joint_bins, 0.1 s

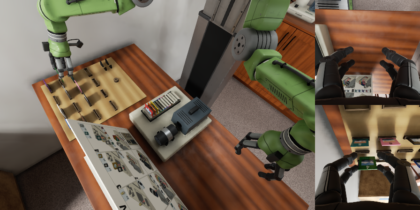R joints 14 3 33 54 30 -87 -79, 586 -304 98, 30 0 -95, 0 100 0, 46, tips 19 -31 146, 18 31 146, -18 32 147, -18 -32 147. L joints 54 -22 33 97 53 -139 -91, 259 443 151, 0 0 -100, 0 100 0, 67, tips 18 41 146, 18 -41 146, -18 -41 146, -18 41 146. Torso joints 810. Base. Camera 600 329 623, -39 -39 -83, -78 62 8

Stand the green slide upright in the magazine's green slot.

120 114 136 140 127 122 139 94 128 128 128 128 128 128 128 127 127 128 129 128 128 128 128 128 128 128 128 135 128 128 128 128 128 128 128 128 128 128 128 128 128 128 128 128
